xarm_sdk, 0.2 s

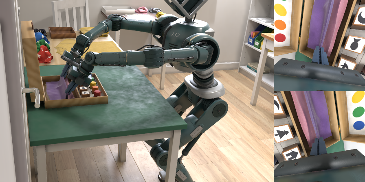R 667 -107 816, 53 17 -83, 84 -1 54, 3. L 667 104 817, 53 -18 -83, -84 0 -54, 3. Base. Camera 848 1655 1525, -29 -86 -41, -95 29 6
right.set_servo_cartesian([666.9, -107.2, 816.5, 147.1, -8.7, 94.9])
right.set_gripper_position(24)
left.set_servo_cartesian([666.7, 103.6, 817.1, -147.1, -8.6, -95.7])
left.set_gripper_position(23)
base.move(0.0, 0.0, 0.0)

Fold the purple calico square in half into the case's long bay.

right.set_servo_cartesian([656.9, -107.2, 809.5, 147.2, -8.7, 94.9])
right.set_gripper_position(7)
left.set_servo_cartesian([656.7, 103.6, 810.1, -147.2, -8.5, -95.6])
left.set_gripper_position(18)
